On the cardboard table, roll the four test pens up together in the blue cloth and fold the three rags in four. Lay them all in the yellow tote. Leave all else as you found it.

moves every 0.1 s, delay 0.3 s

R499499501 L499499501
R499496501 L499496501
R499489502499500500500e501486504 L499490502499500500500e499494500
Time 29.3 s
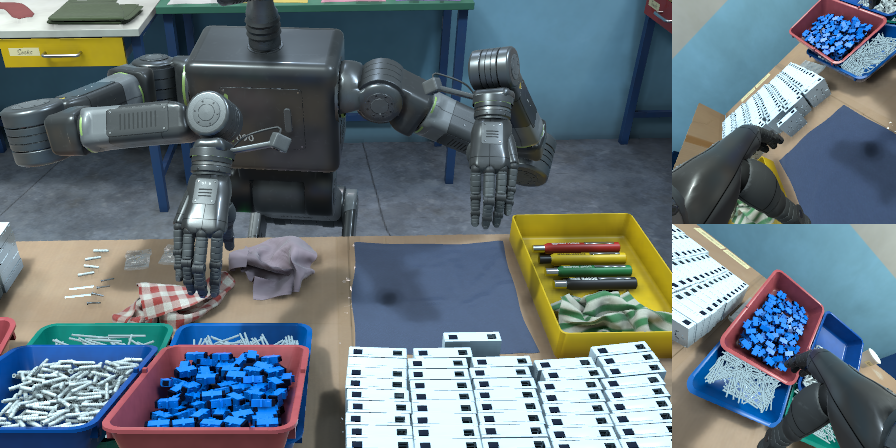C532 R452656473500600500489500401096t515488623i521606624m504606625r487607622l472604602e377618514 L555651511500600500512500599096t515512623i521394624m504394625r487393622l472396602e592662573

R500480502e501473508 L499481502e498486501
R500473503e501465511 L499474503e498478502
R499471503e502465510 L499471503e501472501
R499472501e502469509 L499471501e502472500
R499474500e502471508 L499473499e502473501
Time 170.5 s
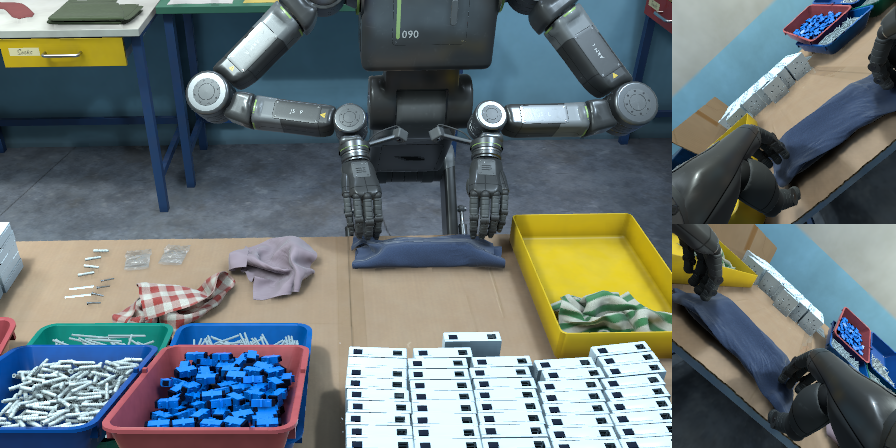C532 R513693557503598481515481403042t515519624i521575625m504575625r487575622l473578609e431643610 L566691554497598481512519597042t515481624i521425626m504424626r488424622l472422609e649648599

R500501502509500501500t500497500i500503500m500503500r500503500l500503500 L500501505508500499500t500503500i500497500m500497500r500497500l500497500
R501502502507500501500 L500503506507500499500t500503500
R500502502506500501500 L500504507506500499500
R500502503506500501500 L500504507506500500500
R500503503506500501500 L500504507506500500500
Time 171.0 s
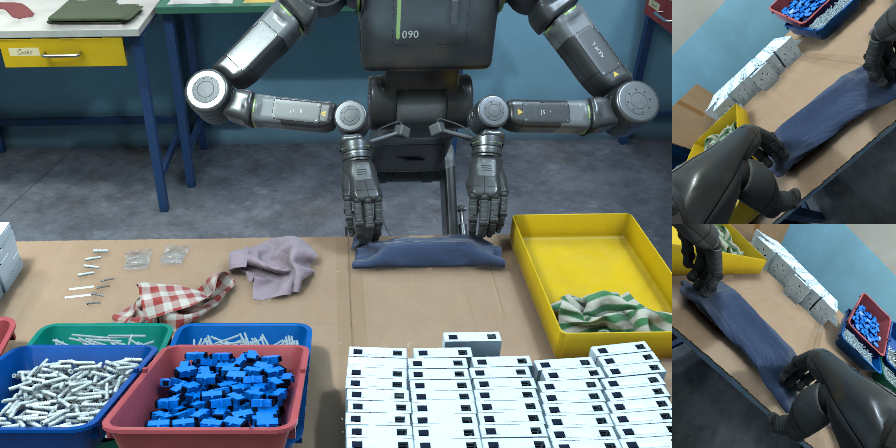C532 R513694559501600495515494401047t515516624i521578625m504578625r487578622l472580609e432642606 L566692557499600494512506599047t515484624i521422626m504422626r487422622l472420610e647647597

R500503503505500501500 L500505507505500499500
R500503503504500501500 L500505507504500499500
R500502504 L500506507
R500502506501500501500 L500505507501500500500e501499501
R500501507 L500504508501500500500
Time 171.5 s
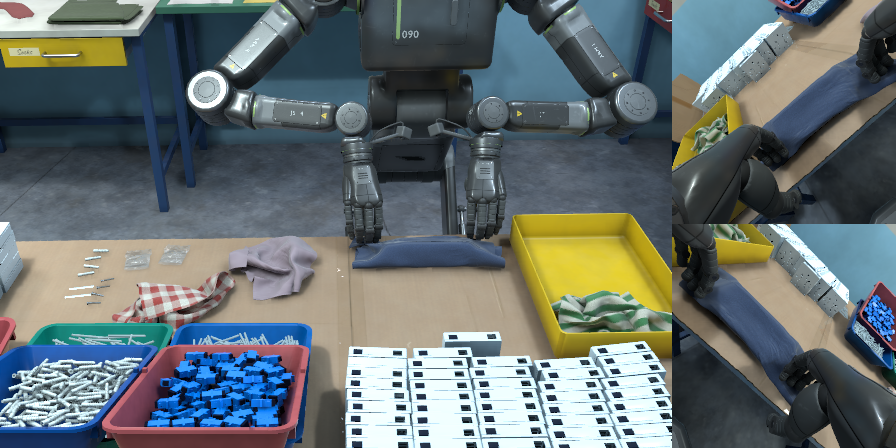C532 R513696560500600504515504401048t515516624i521578625m504578625r487578622l472580609e433641604 L566695561501600504512496599048t515484624i521422626m504421626r487421622l472419610e647648597

R500500508501500500500 L500501508
R500500510 L500501509
R500500510 L500500510
R500500510 L500500510
R500498508 L500498509
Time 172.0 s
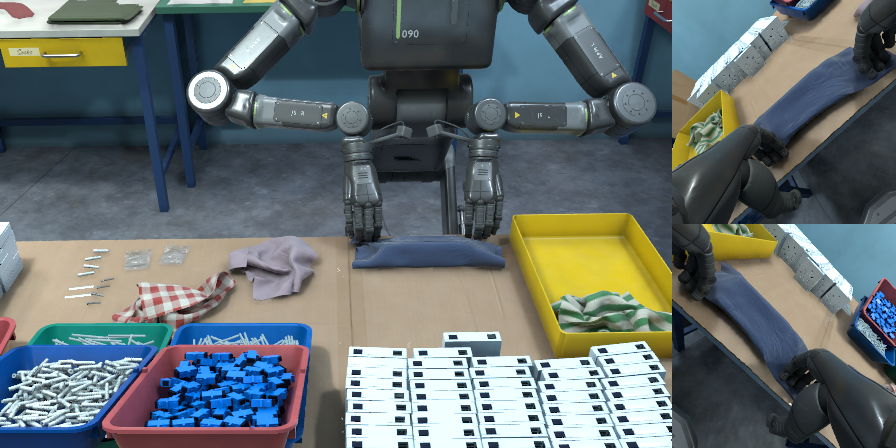C532 R513697565499600506515506401048t515516624i521578625m504578625r487578622l472580609e432642606 L566697565501600505512495599048t515484624i521422626m504421626r487421622l472419610e647649598

R500496507 L500496507
R500494505 L500494505
R500492504 L501492503
R500490503 L501491502
R500490502 L500490502
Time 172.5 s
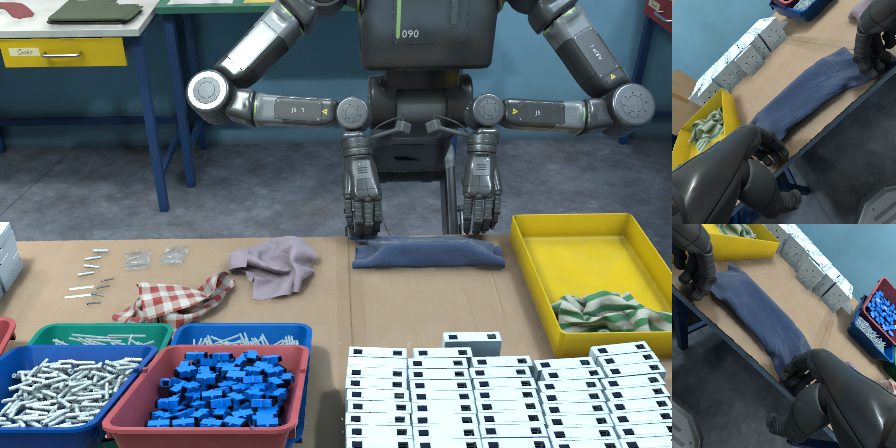C532 R513696568499600506515506401048t515516624i521578625m504578625r487578622l472580609e432642607 L566695569501600505512495599048t515484624i521422626m504421626r487421622l472419610e647649599

R501490502 L500490502
R501491502 L500490502
R501494501
L500498501
R500499500
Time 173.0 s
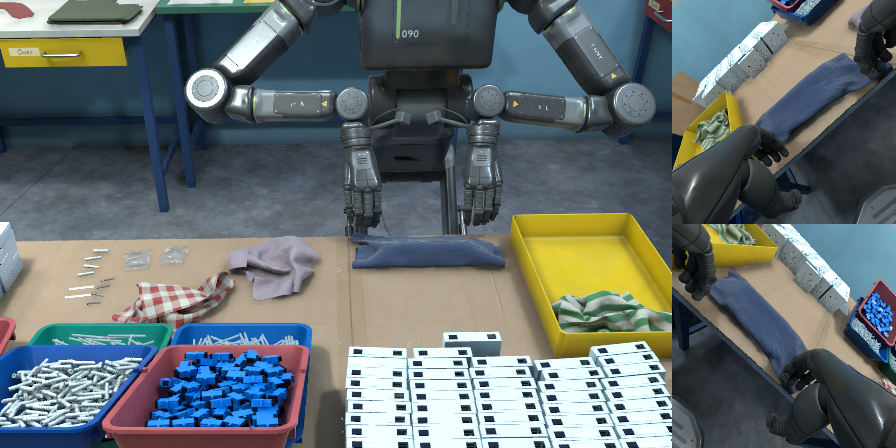C532 R513691569499600506515506401048t515516624i521578625m504578625r487578622l472580609e431641607 L566691570501600505512495599048t515484624i521422626m504421626r487421622l472419610e647649598

hold
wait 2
R503493498t500497500i500502500m500502500r500503500l500503500 L507487497500502500500t500496500i500503500m500504500r500503500l500501500
R506488496501501500500t500494500i500506500m500506500r500506500l500506500e507499487 L514475493500504500500t500494500i500506500m500506500r500505500l500504500
R508484494502501501500r500506500e509499484 L519469491500506500500m500506500r500505500e522475495
R508485494503502501500e510500485 L519470491500506500500t500495499m500502499r500504500l500505500e522473496
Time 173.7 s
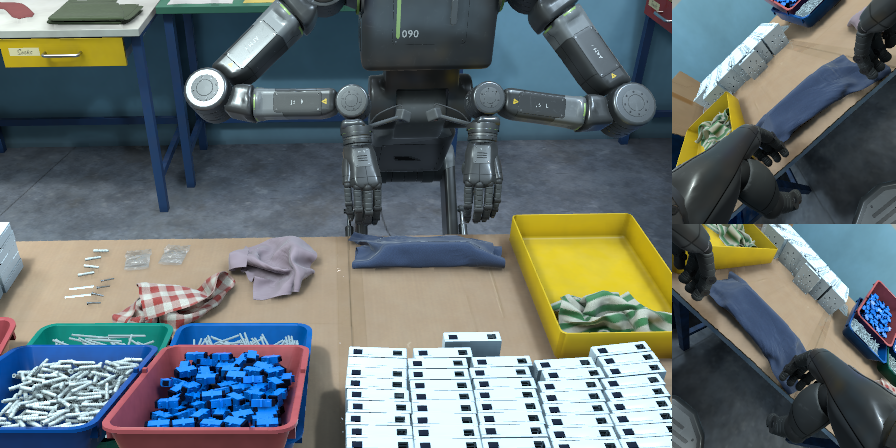C532 R513690569499600506515506401049t515515624i521579625m504579625r487579622l472581609e431641606 L567689570501600505513495599047t515484624i521422626m504422626r487422622l472420610e648648598

R508484494 L518470490500505500500t500499500m500501500l500501500
R508486494502501500500 L518471490500506500500l500502500
R512488493502501500500 L520475487500507500500m500501500
R515491492502502500500 L521481482499508501500
R519494491502502501500 L523486478499509501500
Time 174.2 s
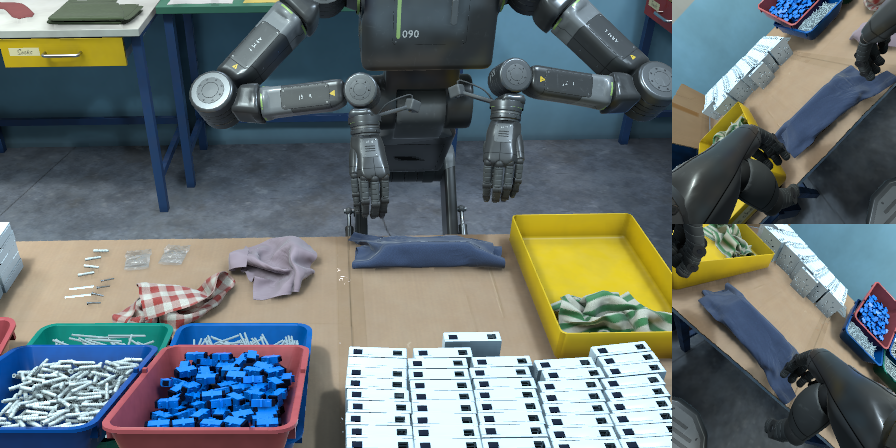C532 R517682567499600509512509401060t515510624i521584625m504584625r487585622l472587609e436641599 L576674565501600505523495597036t515478624i521428626m504427626r488428622l472425610e659635597

R520495490502502501500 L524488476499510501500
R520495491502502500500 L524489476498510501500
R520495491502502500500 L523490476498510501500
R520495491502502500500 L523489476498510500500
R520496491502502500500 L523489476499510500500
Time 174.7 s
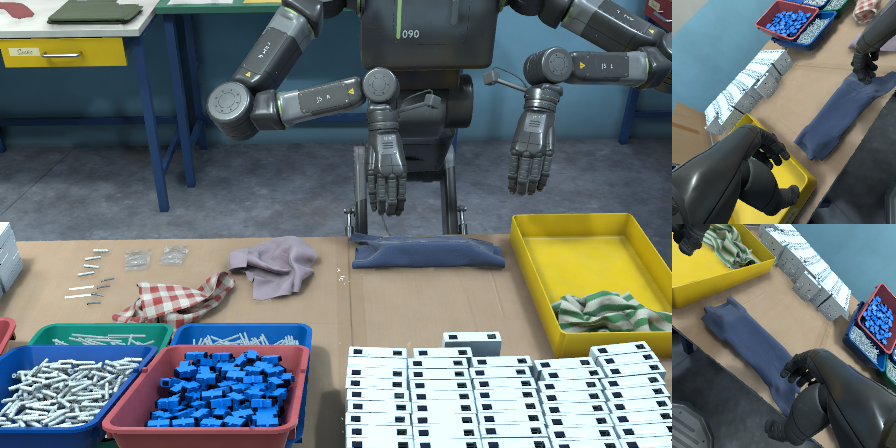C532 R526679562499599513509513401060t515510624i521584625m504584625r487585622l472587609e447644590 L587666554501600503539497592036t515479624i521428626m504428625r488428622l472426610e670622603

R519496490502502500500 L523489475499510501500
R518497490502502500500e522499487 L522490476499510501500
R517499491501502500500e519499489 L520492476498509500500
R516501492500502500500 L518494476499508500500
R515504493 L516495475500507500500
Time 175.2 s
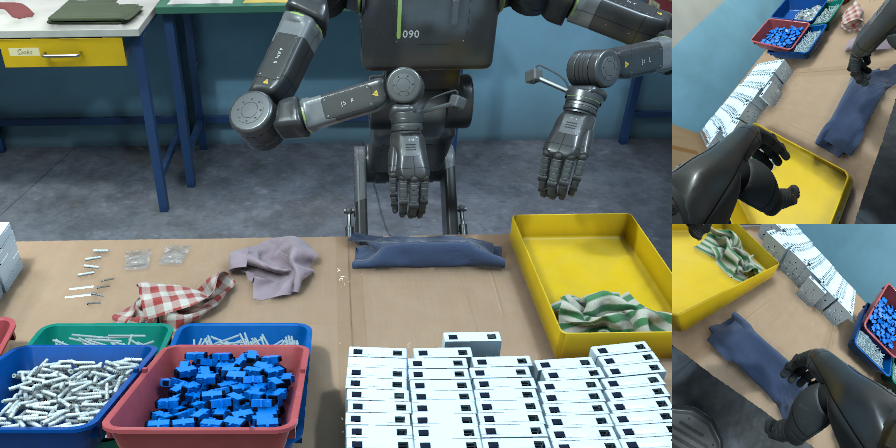C532 R537677556499598517505518402060t515510624i521584625m504584625r487585622l472587609e459646583 L600661539500600501556500583036t515479624i521428626m504428625r488428622l472426610e675615608

R514504492500501500500 L515496476500506500500
R513504492500501499500 L514496476499506500500
R513503492499501499500 L515496477499506500500
R512504493499501500500 L514496479500506499500e496497490
R511505494500501500500 L512496482500505499500
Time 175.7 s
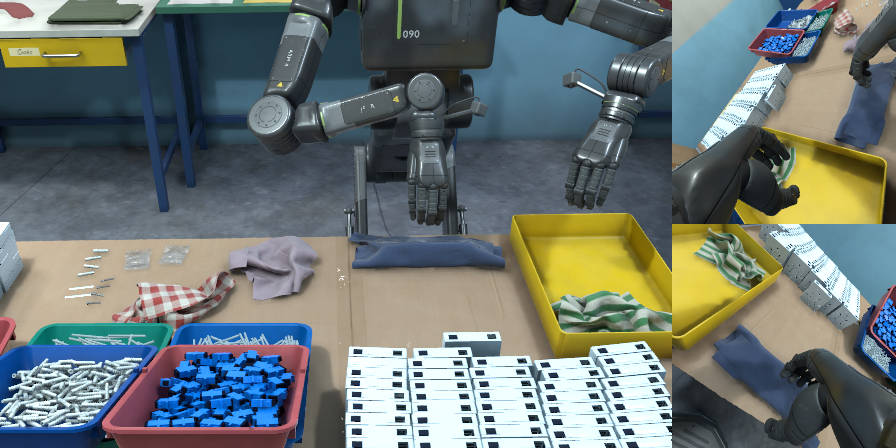C532 R545679552499598518503518402060t515510624i521584625m504584625r487585622l472587609e468647580 L608659527499600500564500576036t515479624i521428626m504428625r488428622l472426610e674614605

R506507497500501500500 L507497488
R502509500 L502498495500501500500
R499511502
R499511502
hold
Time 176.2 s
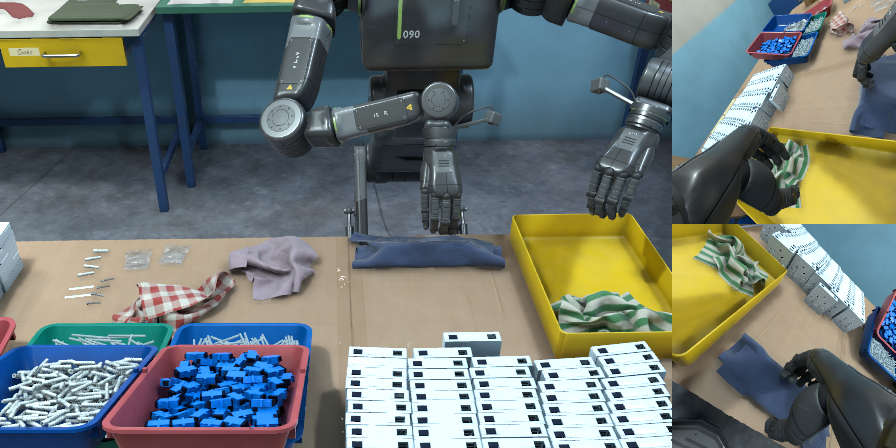C532 R549683549499598518501518402060t515510624i521584625m504584625r487585622l472587609e472648579 L613658519500600501570500572036t515479624i521428626m504428625r488428622l472426610e672613601

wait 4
R499499501
R498499502 L498498502
hold
R499499501
hold
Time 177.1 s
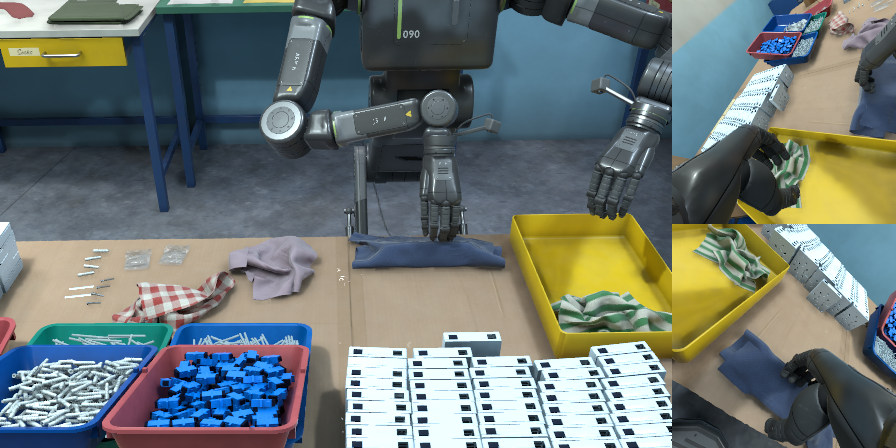C532 R549686550499598517501517402060t515510624i521584625m504584625r487585622l472587609e472649580 L613658519500600500570500572036t515479624i521428626m504428625r488428622l472426610e672613601

L499499501
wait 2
R499500501
R499501501
hold
R499501501
hold
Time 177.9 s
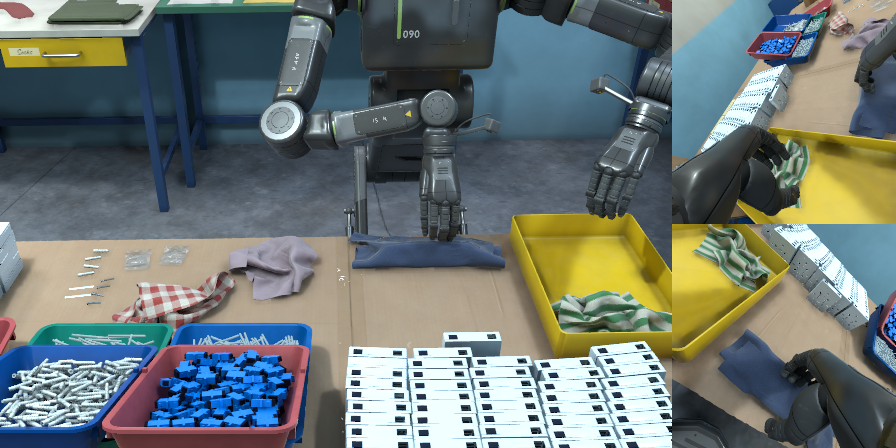C532 R549686550499598517501517402060t515510624i521584625m504584625r487585622l472587609e472649580 L613658520500600500570500572036t515479624i521428626m504428625r488428622l472426610e672613601

R499501500
R499499501
hold
hold
R499499500
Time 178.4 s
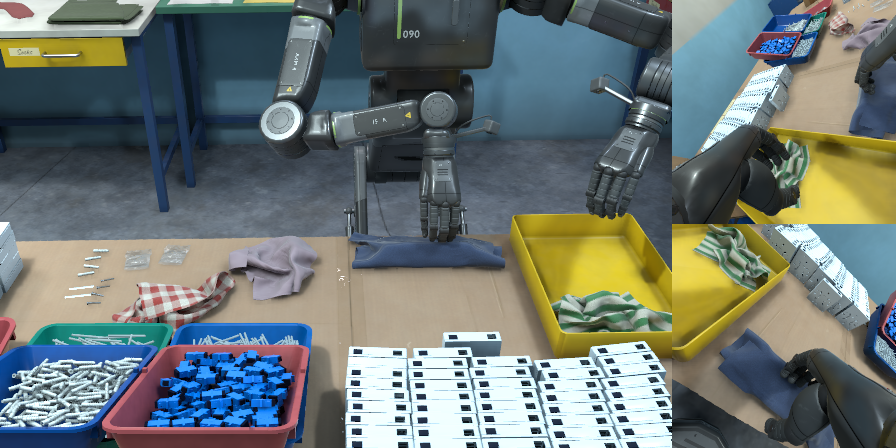C532 R549686550499598517501517402059t515510624i521584625m504584625r487585622l472587609e472649581 L613658520500600500570500572036t515479624i521428626m504428625r488428622l472426610e672613601

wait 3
R499500502500500499500
R499501504
R498502505
R499503505
R499502505
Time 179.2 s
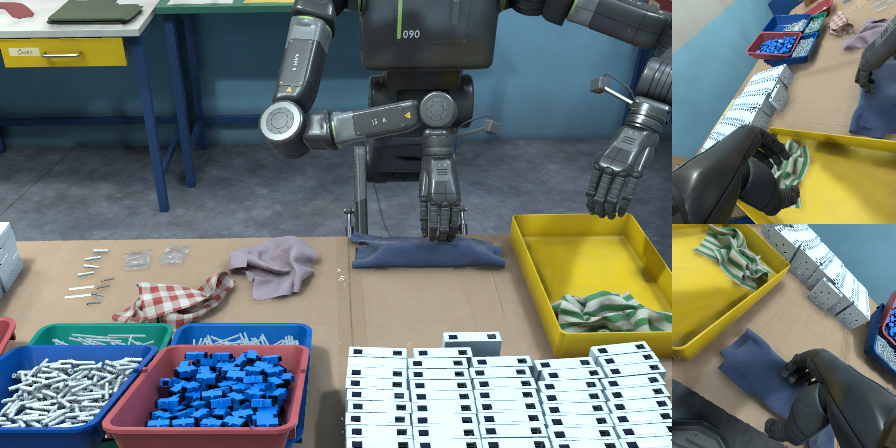C532 R549687551500598517502517402060t515510624i521584625m504584625r487585622l472587609e471650581 L613658520500600500570500572036t515479624i521428626m504428625r488428622l472426610e672613601

R499502506
R499502506
R499501505
R499500505
R499500505
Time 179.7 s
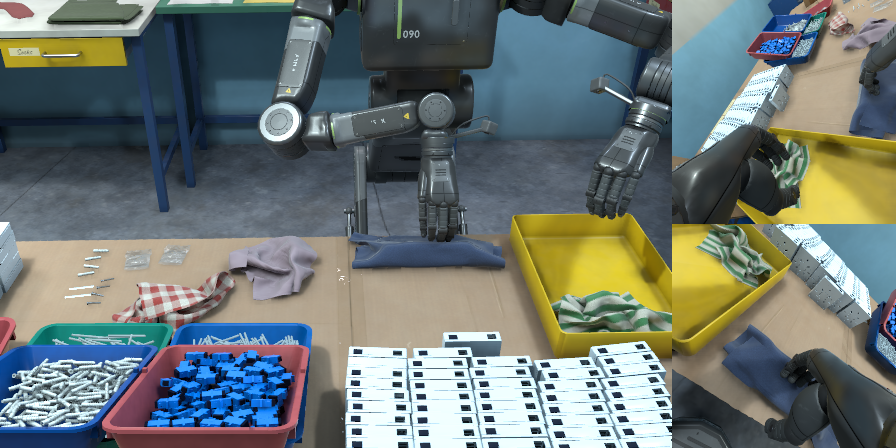C532 R549688553500598517501517402060t515510624i521584625m504584625r487585622l472587609e471651582 L613658520500600500570500572036t515479624i521428626m504428625r488428622l472426610e672613601

R499501505
R499502505
R499503505
R499503505
R499502505
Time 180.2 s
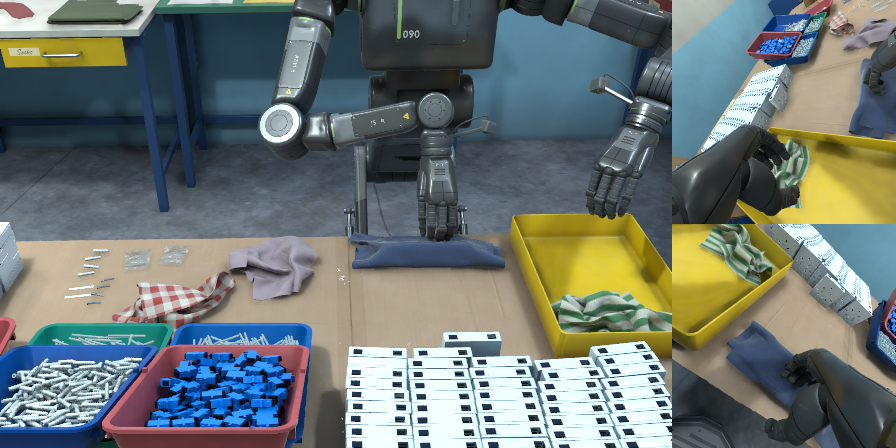C532 R549689555500598517501517402060t515510624i521584625m504584625r487585622l472587609e471651583 L613658520500600500570500572036t515479624i521428626m504428625r488428622l472426610e672613601

R499503506
R499502506
R499502506
R499502505
R499502505
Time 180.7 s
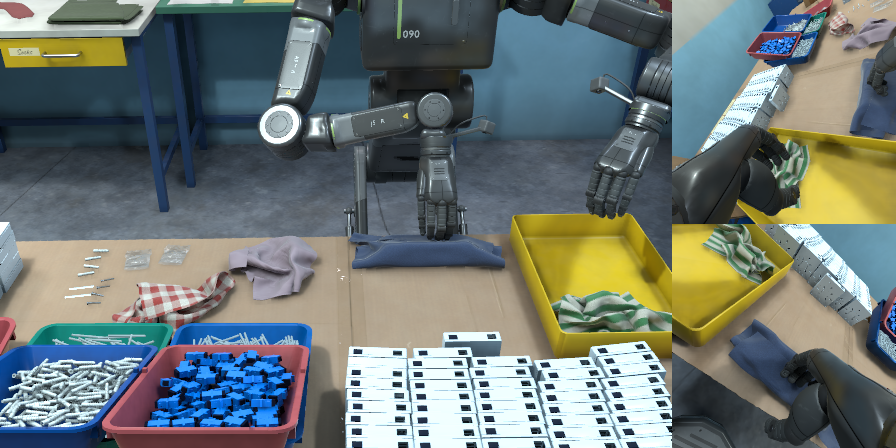C532 R549690557500599516502516401060t515510624i521584625m504584625r487585622l472587609e470652584 L613658520500600500570500572036t515479624i521428626m504428625r488428622l472426610e672613601

R499502505
R499501505i500501500
R498502504
R499502504
R499501504i500502500
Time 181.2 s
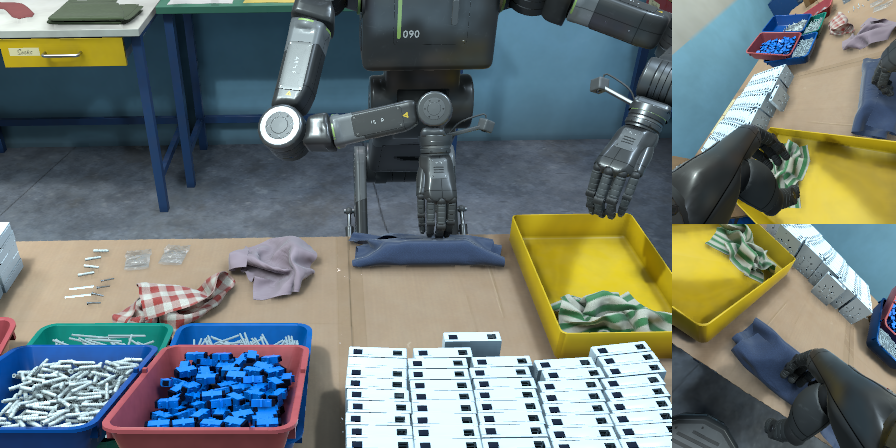C532 R549690559500599517501517401059t515510624i521583625m504584625r487585622l472587609e471653585 L613658520500600500570500572036t515479624i521428626m504428625r488428622l472426610e672613601

R499502504
R499502504
R499501504
R499501504
R499501504
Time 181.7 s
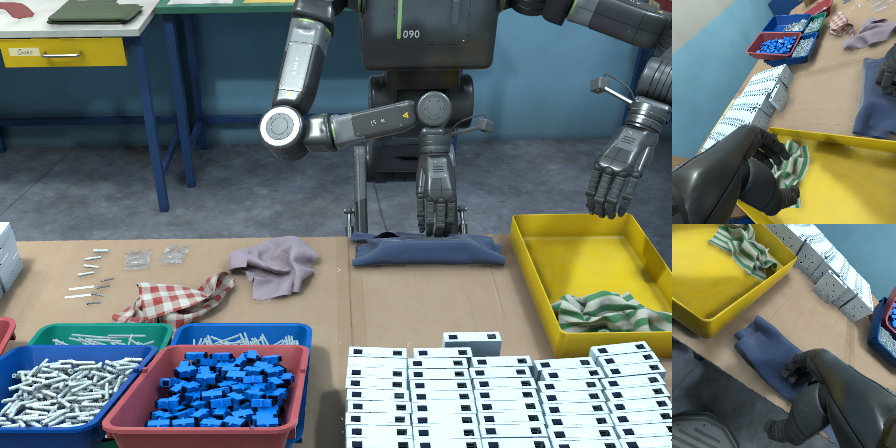C532 R549691561500599517502517401060t515510624i521584625m504584625r487585622l472587609e470654586 L613658520500600500570500572036t515479624i521428626m504428625r488428622l472426610e672613601

R499501504
R499502504i500499500
R499502504
R499502505
R499502505
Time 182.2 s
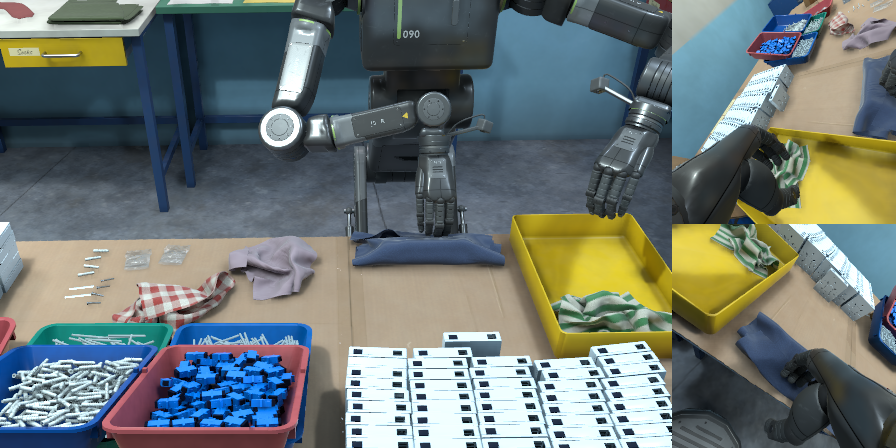C532 R549692562500598517501517402060t515510624i521585625m504584625r487585622l472587609e470654586 L613658520500600500570500572036t515479624i521428626m504428625r488428622l472426610e672613601

R499500505
R499499505
R499500505
R499501506
R499501506
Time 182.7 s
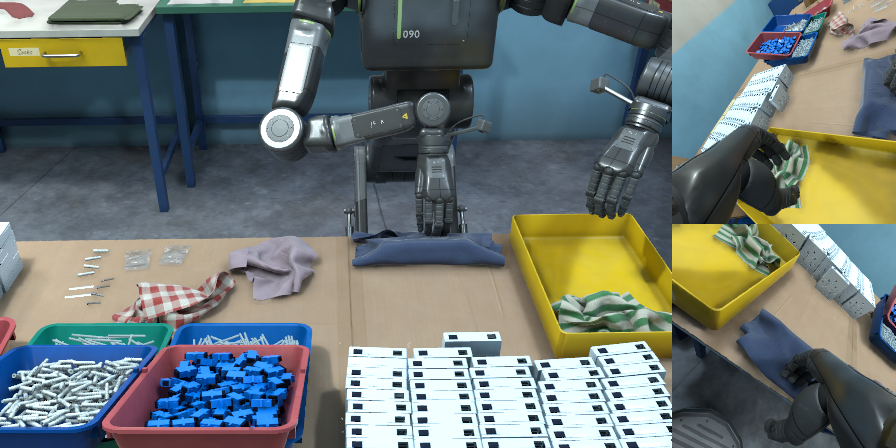C532 R549693565500598517501517402060t515510624i521584625m504584625r487585622l472587609e470655587 L613658520500600500570500572036t515479624i521428626m504428625r488428622l472426610e672613601

R499500506
R499500505
R499500505
R499500505
R499500506
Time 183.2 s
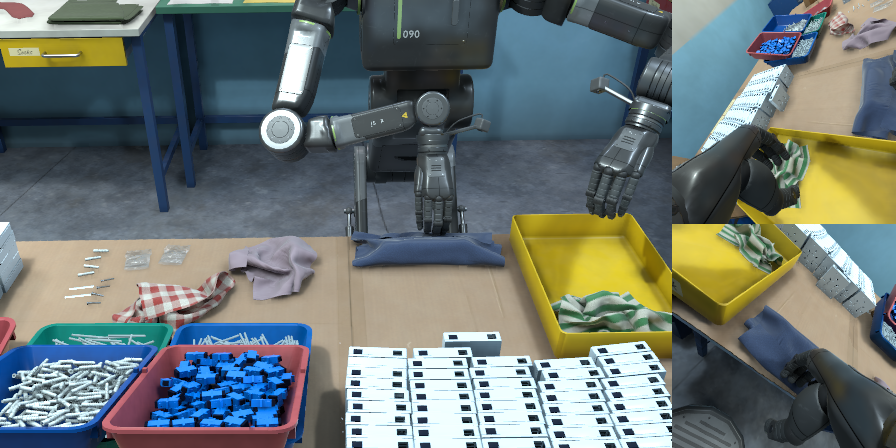C532 R549693567500598517502517402060t515510624i521584625m504584625r487585622l472587609e470656589 L613658520500600500570500572036t515479624i521428626m504428625r488428622l472426610e672613601

R499501506
hold
R499500502
hold
hold
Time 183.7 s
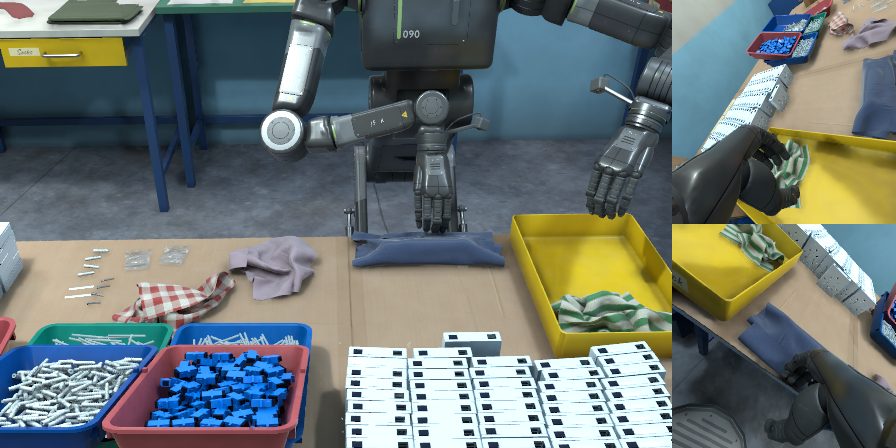C532 R549694570500598517501517402060t515510624i521584625m504584625r487585622l472587609e470657590 L613658520500600500570500572036t515479624i521428626m504428625r488428622l472426610e672613601

R500498500494501500500
R501497500489501500500
R502496500486500499500
R501496499486500499500
R501497498487500500500
R501499498487500500500
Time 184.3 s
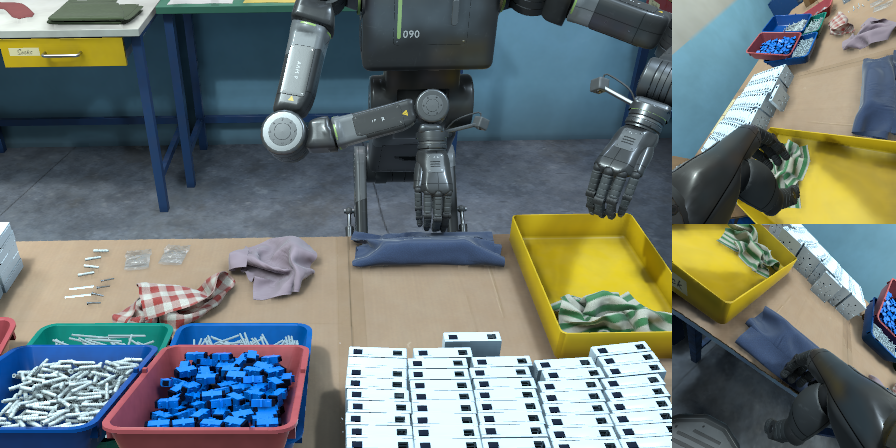C532 R549693569500600503501503400060t515510624i521584625m504584625r487585622l472587609e470658590 L613658520500600500570500572036t515479624i521428626m504428625r488428622l472426610e672613601

R500501496486500500500
R500503495486500499500e500499499
R499504494486500499500
R499504494487500499500
R499507496490500500500
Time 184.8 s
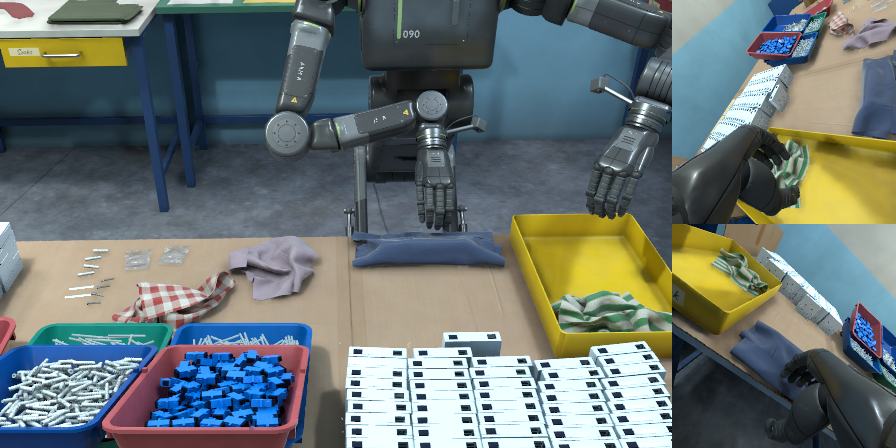C532 R550693566500598479501479402060t515510624i521584625m504584625r487585622l472587609e471658591 L613658520500600500570500572036t515479624i521428626m504428625r488428622l472426610e672613601

R499508498493500500500
R500509499
R500509500
R499506501
R499502501
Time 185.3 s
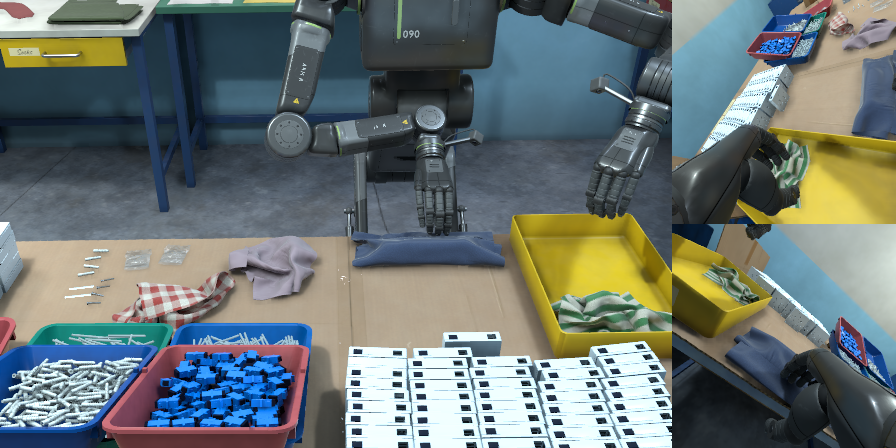C532 R550697563500594466501466406060t515510624i521584625m504584625r487585622l472587609e471659592 L613658520500600500570500572036t515479624i521428626m504428625r488428622l472426610e672613601

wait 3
R499500500
R499501500
hold
R499501501
R499501501
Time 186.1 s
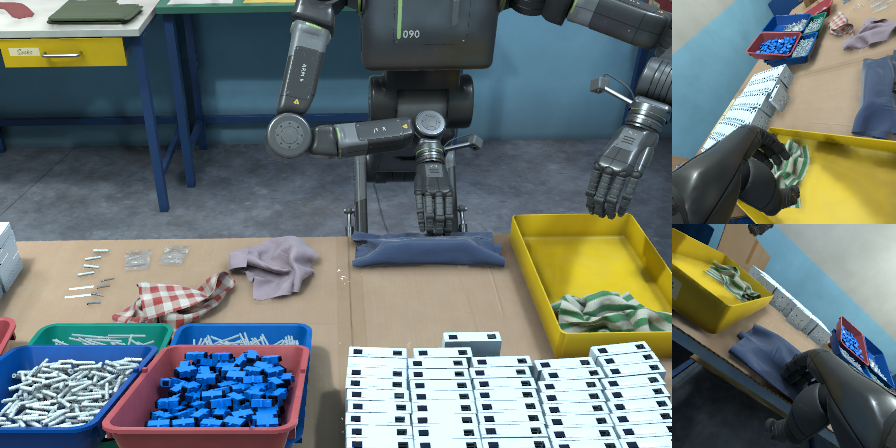C532 R550699563500594466501466406060t515510624i521584625m504584625r487585622l472587609e471660593 L613658520500600500570500572036t515479624i521428626m504428625r488428622l472426610e672613601

R499501500
R499501500
R499501500
R499501500
R499501500
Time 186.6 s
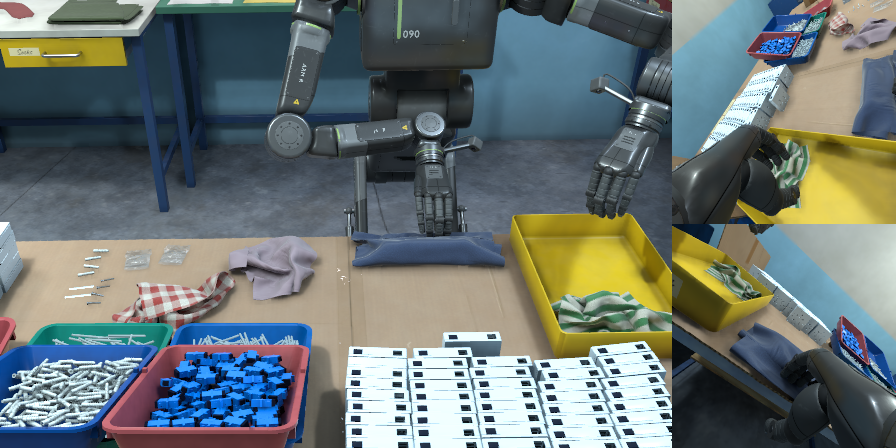C532 R550700564500594466501466406060t515510624i521584625m504584625r487585622l472587609e471660593 L613658520500600500570500572036t515479624i521428626m504428625r488428622l472426610e672613601

R499502500
hold
R499502500
R499499500
hold
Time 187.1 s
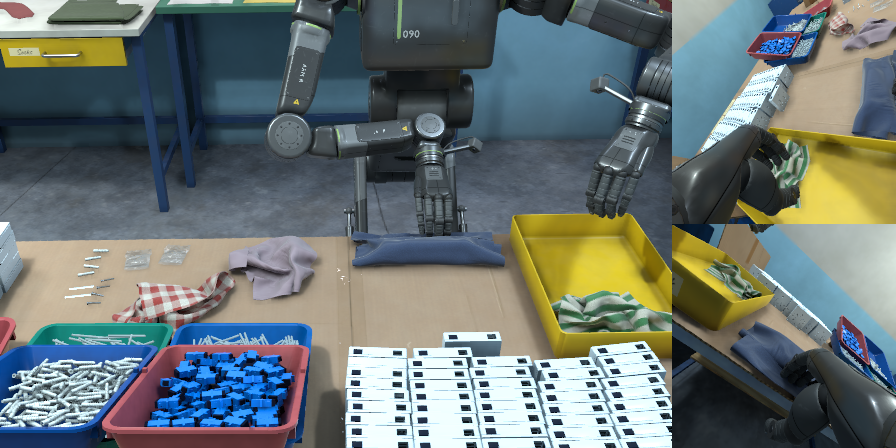C532 R550700564501594466501466406060t515510624i521584625m504584625r487585622l472587609e470660593 L613658520500600500570500572036t515479624i521428626m504428625r488428622l472426610e672613601

hold
hold
hold
hold
R500500503
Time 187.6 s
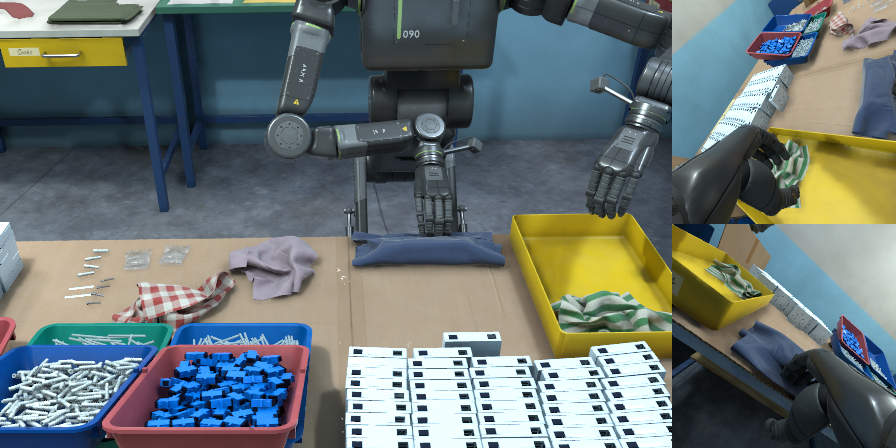C532 R550700564500594466501466406060t515510624i521584625m504584625r487585622l472587609e470660593 L613658520500600500570500572036t515479624i521428626m504428625r488428622l472426610e672613601

R500500505
R499500506m499500500
R499499506
R499500507
R500500507m501500500
R499500507m501500500
R499499506
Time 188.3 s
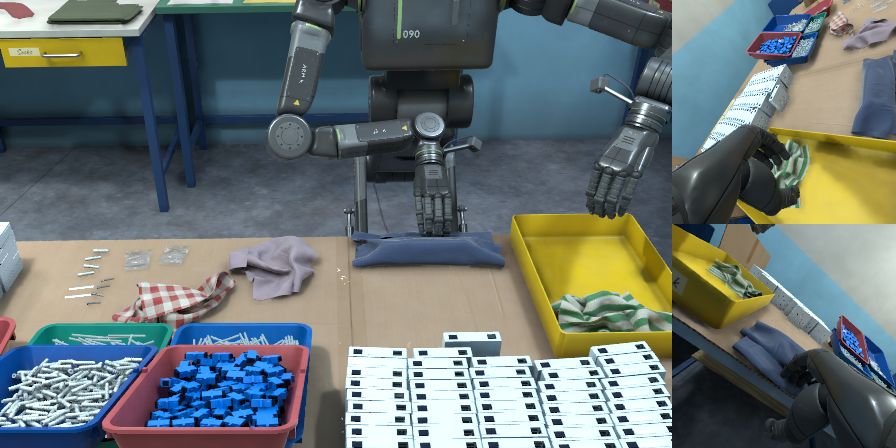C532 R550700566500594466501466406060t515510624i521584625m503584625r487585622l472587609e471661595 L613658520500600500570500572036t515479624i521428626m504428625r488428622l472426610e672613601

R499500506
R500500506
R499500507500499500500
R499500506
R499500506
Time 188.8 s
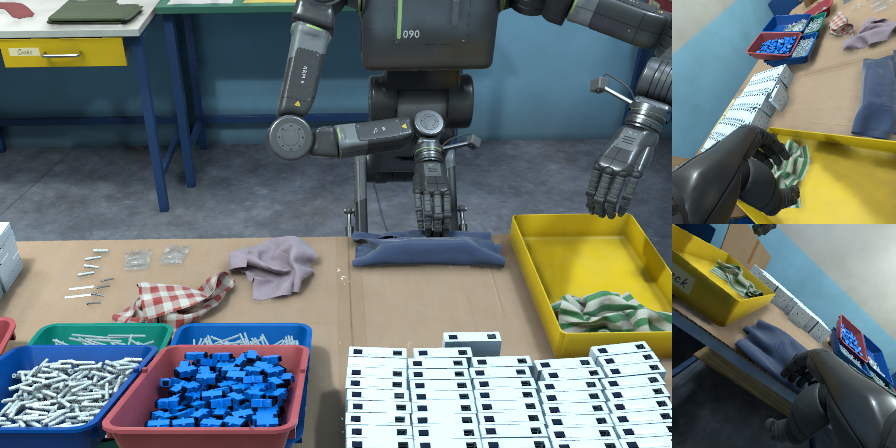C532 R550701569500594466501466406060t515510624i521584625m504585625r487585622l472587609e471662596 L613658520500600500570500572036t515479624i521428626m504428625r488428622l472426610e672613601

R499501506m500498500
R499502506
R499502506
R499503506
R499503505
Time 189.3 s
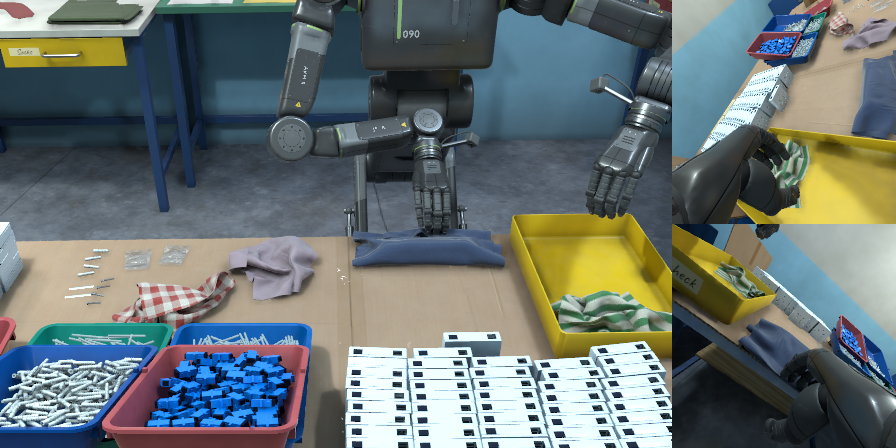C532 R550701572501594465502465406061t515510624i521584625m504586625r487585622l472587609e471663597 L613658520500600500570500572036t515479624i521428626m504428625r488428622l472426610e672613601

R499503505e502500500
R499502505m500501500
R499501505
R499502505
R499502506
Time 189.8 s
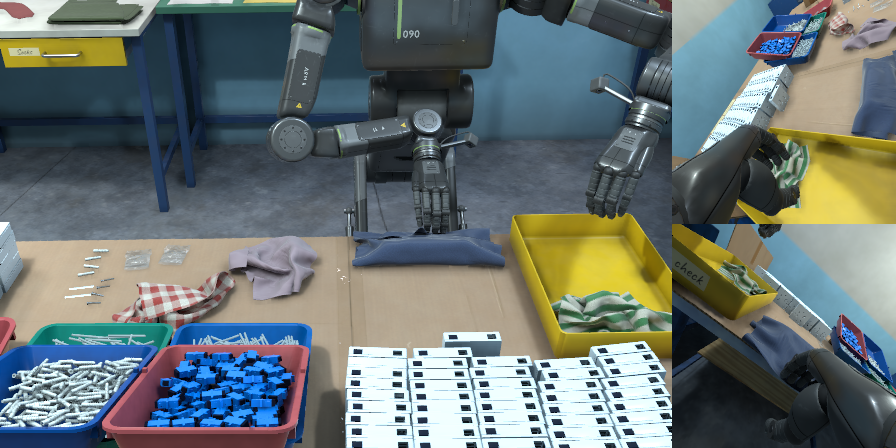C532 R550703575501594466502466406060t515510624i521584625m504584625r487585622l472587609e472663598 L613658520500600500570500572036t515479624i521428626m504428625r488428622l472426610e672613601

R499502506
R499502506
R499502505
R499502505
R499502505
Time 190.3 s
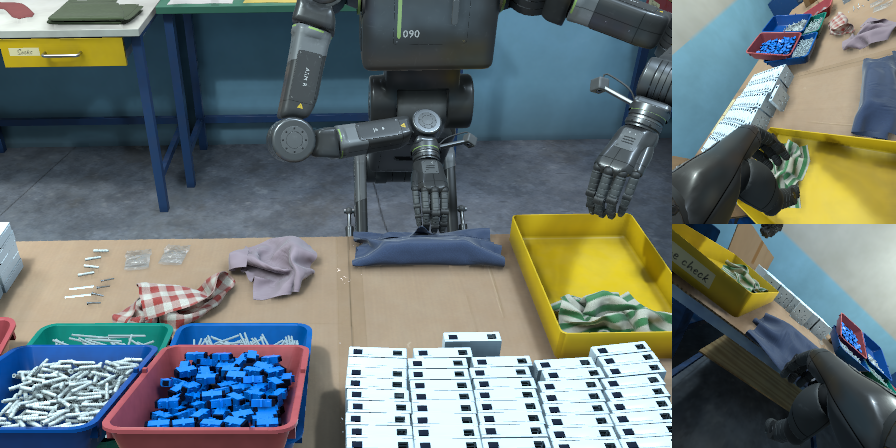C532 R550704577501594466502466406060t515510624i521584625m504584625r487585622l472587609e472664600 L613658520500600500570500572036t515479624i521428626m504428625r488428622l472426610e672613601

hold
hold
hold
hold
hold
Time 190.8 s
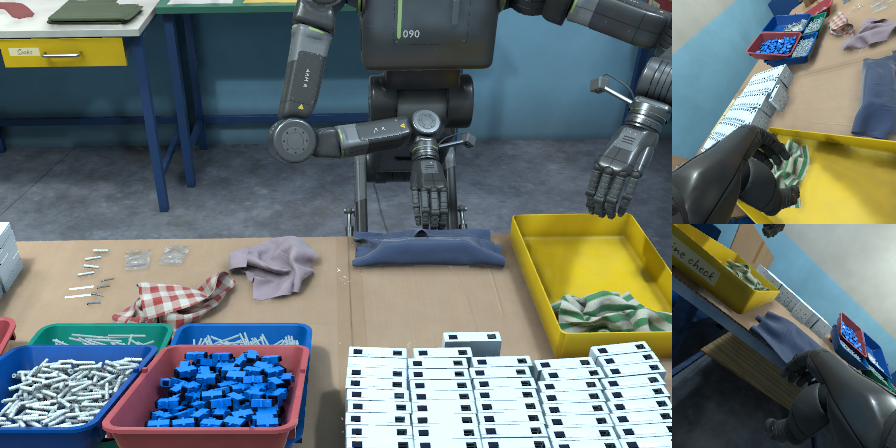C532 R550705579501594466502466406060t515510624i521584625m504585625r487585622l472587609e472665601 L613658520500600500570500572036t515479624i521428626m504428625r488428622l472426610e672613601

R499500500
hold
hold
R499500500
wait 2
R495485499504500500500t500505500i500495500m500494500r500494500l500495500 L501502496500494500500
R491471498508500500500m500490500r500490500l500490500e494493490 L502504492500489500500
R489463497510500500500t500505500i500495500m500495500r500495500l500496500e493491487 L502506489500486500500
R489465498510500501500t500504500i500495500m500495500r500495500l500497500e495491489 L502506489500486500500
R489465498510501501500t500504500i500495500l500498500e497492490 L503506490500486500500
R489466497510501500500t500504500e497492490 L503506490499487499500
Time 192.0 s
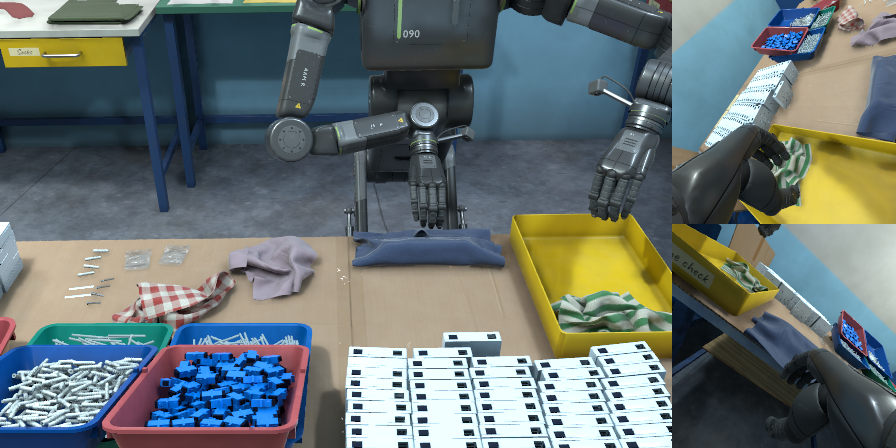C532 R548698579501596473501473404050t515513624i521580625m504577625r487578622l472579610e469663598 L614659518500600500562500578036t515479624i521428626m504428625r488428622l472426610e671614600

R487470492509500498500 L503505491499488499500
R484475486507499496500t500508499i500496500m500498500 L502503492499489500500
R481482479505500493500t500502500i500499500m500499500 L502502493500491500500
R479487474503500491500t500499500i500501500m500501500 L501501494500493500500
R478489472502500490500i500502500m500501500 L501501494500494499500
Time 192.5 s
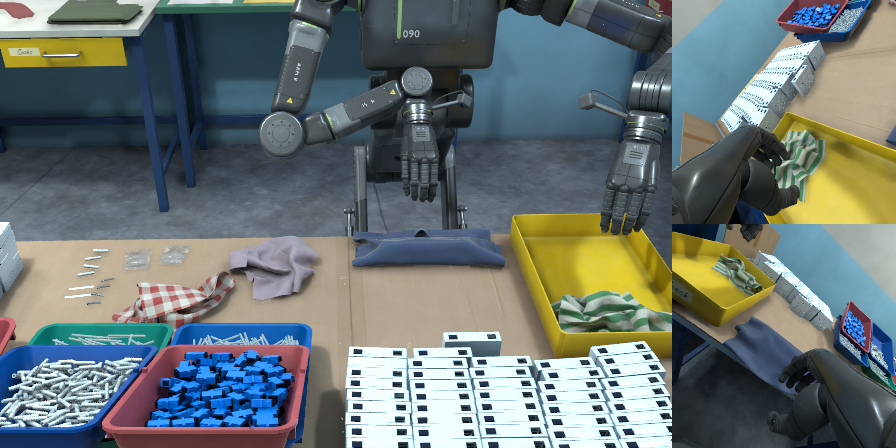C532 R542682577502599490501490401041t515519624i521574625m504574625r487575622l472577610e464658594 L616663512500600500542500591036t515479624i521428626m504428625r488428622l472426610e670615598

R478489472502499490500 L501501495500494500500
R479489472502499490500e460474507 L502501495500494500500
R478490471502500490500e461472508 L502501495500494500500
R478490471502500489500 L501501495500494500500
R479490472502500489500 L501501495500494500500
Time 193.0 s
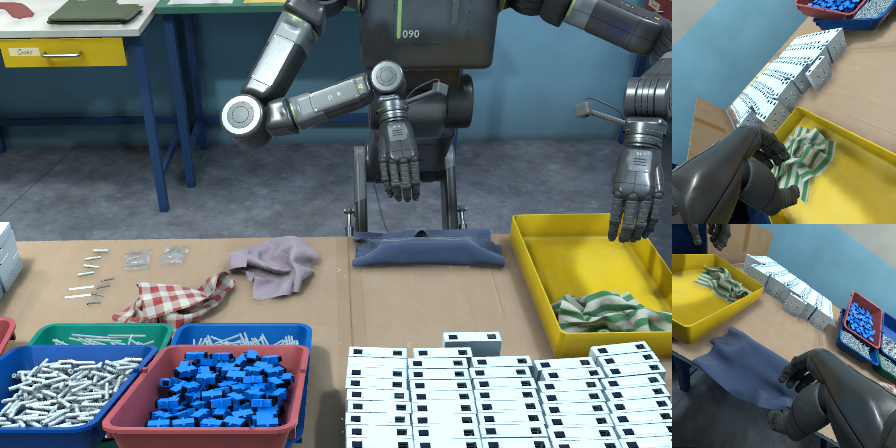C532 R532675564518598495501495400040t515519624i521574625m504574625r487575622l472577610e444647597 L617664509500600500531500595036t515479624i521428626m504428625r488428622l472426610e668616597

R479489472502500490500 L502500494500494499500
R479490472502500490500 L502501494500494499500
R479491474501499489500 L502501495500495500500
R479492477501500487500 L502502496500495500500
R480494482501500485500 L502502497499495500500
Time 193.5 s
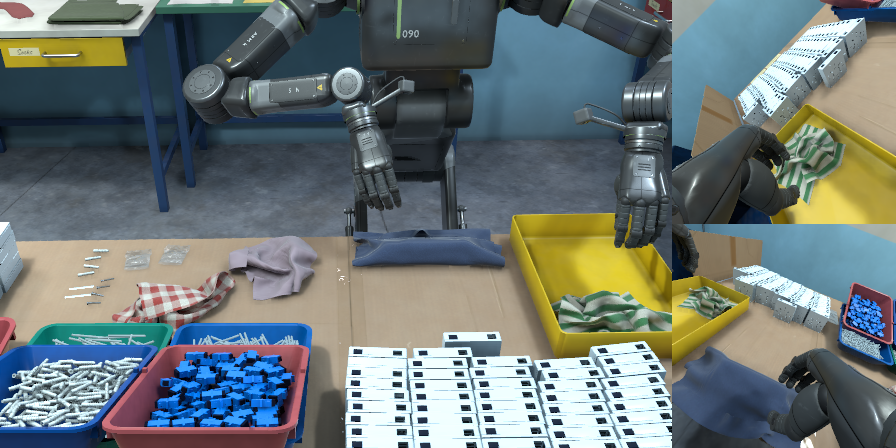C532 R522670550535594499501499400041t515519624i521574625m504574625r487575622l472577610e429635603 L618665506500600500520500598036t515479624i521428626m504428625r488428622l472426610e666617594

R481496484500500483500 L501502497499496500500
R481497485500500483500 L501502497500496500500
R482497486500500483500 L501503497500496500500
R482497486501500483500 L502503497500496500500
R482498486501500483500 L502503498500497500500
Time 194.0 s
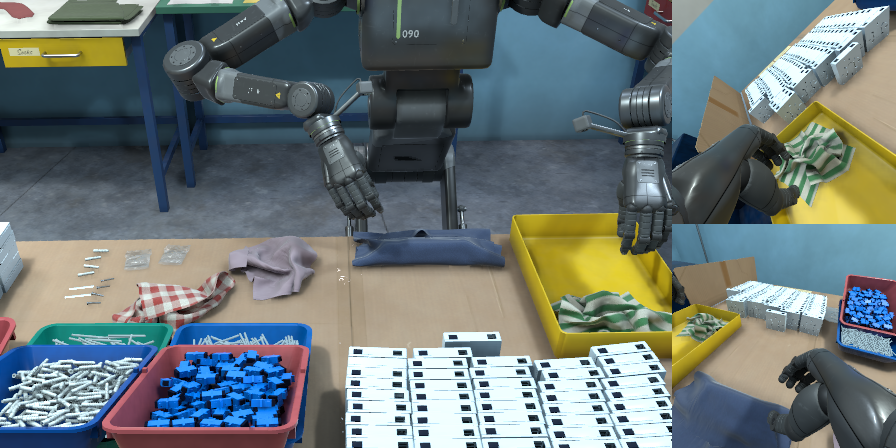C532 R512667539558582501501500400041t515519624i521574625m504574625r487575622l472577610e420626612 L619667503500600500512500599036t515479624i521428626m504428625r488428622l472426610e665618593

R484497487500500485500 L502502498500497500500
R486497489500500487500 L502502498500497500500
R487497489500500488500 L502502498500497500500
R486498488500501487500 L502502498500497500500
R486498487500501485500 L502502498500497500500
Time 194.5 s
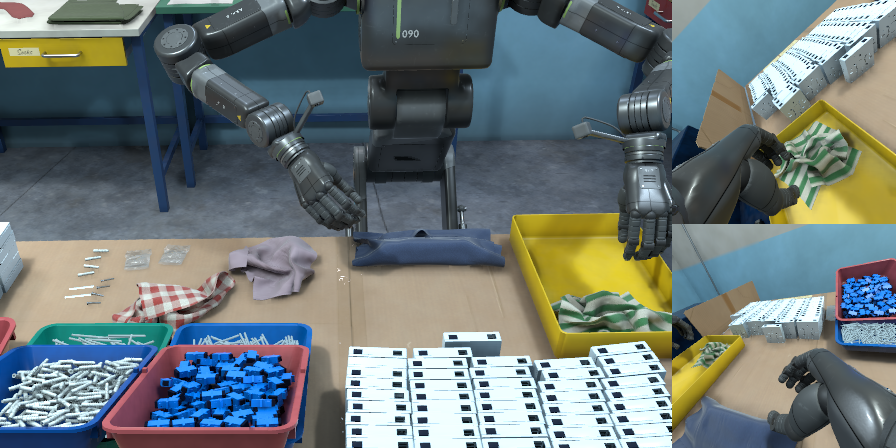C532 R504665532578562501502500400041t515519624i521574625m504574625r487575622l472577610e417620615 L619669502500600500506500600036t515479624i521428626m504428625r488428622l472426610e664619592

R484498487501500484500 L502502497500497500500
R484497487500499483500 L502502497500497500500
R489497492500500489500 L501501498500497500500
R496498497500500495500
R500498500 L500499501499500500500
